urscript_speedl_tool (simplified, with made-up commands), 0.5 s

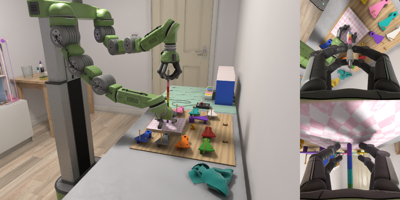R 93 479 1112, 26 61 75, -94 0 33, 45, tips 18 -31 147, 18 30 147, -18 29 147, -18 -29 147. L 99 253 1092, 0 100 0, 92 0 39, 6, tips 18 10 131, 18 -12 131, -18 -6 130, -18 6 130. Base. Camera 1310, 0 31 95, 100 1 0

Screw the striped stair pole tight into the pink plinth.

right: speedl(in_tool([0.000, 0.000, 0.000, 0.00, 0.00, 0.00]), a=5)
right: rq_move(158)
right: set_thumb([0.000, 0.000, 0.000])
right: set_index([0.000, 0.000, 0.000])
right: set_middle([0.000, 0.000, 0.000])
right: set_ring([0.000, 0.000, 0.000])
left: speedl(in_tool([0.020, -0.031, 0.000, 0.00, -0.01, 2.24]), a=5)
left: rq_move(255)
left: set_thumb([0.000, 0.000, 0.000])
left: set_index([0.000, 0.000, 0.000])
left: set_middle([0.000, 0.000, 0.000])
left: set_ring([0.000, 0.000, 0.000])
set_base([0.000, 0.000, 0.000])
